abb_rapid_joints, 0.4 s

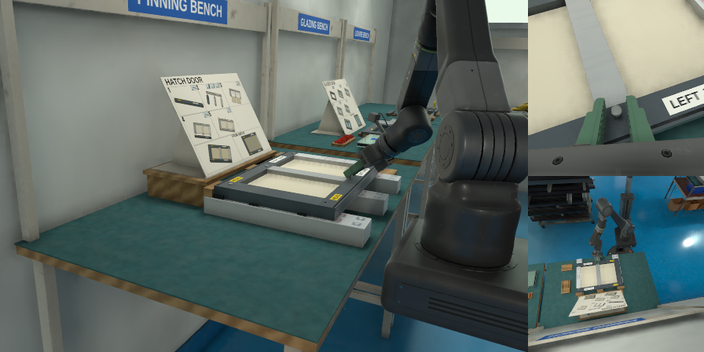R joints 65 46 99 88 35 51, 379 -389 883, 71 -17 -68, -23 -97 0, 22. Torso joints 483. Base. Camera 56 779 1202, 44 -86 -28, -88 -47 4
MoveAbsJ [65.3,46.0,99.3,88.5,35.4,50.9], vmax, fine, tool0;
g_MoveTo 22.4;
Set_torso [483.1];
Set_base [0.0,0.0,0.0];

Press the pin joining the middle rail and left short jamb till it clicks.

MoveAbsJ [64.3,45.3,101.0,90.6,34.8,49.3], vmax, fine, tool0;
Set_base [0.0,0.1,0.0];
